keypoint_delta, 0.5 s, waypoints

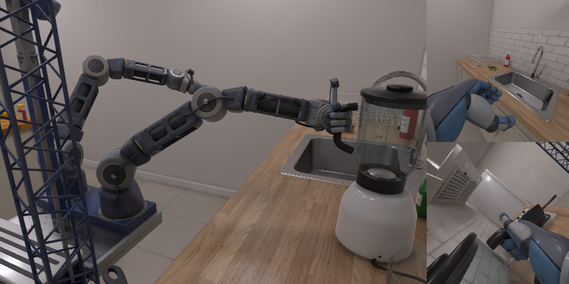R 317 170 649, 56 -21 -80, -81 6 -59, 0, tips 46 84 65, 18 32 53, 4 33 46, -10 35 48. L 20 262 1307, 56 53 -64, -76 0 -65, 43, tips 13 -11 104, 18 -67 105, 3 -67 105, -10 -68 102. Camera 491, -1 32 95, 100 2 0

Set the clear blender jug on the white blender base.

R500505500500500500500500500t499501500i501502498m500502499r500500499 L500500500497500497503500503t500500500i500500500m500500500r500501500
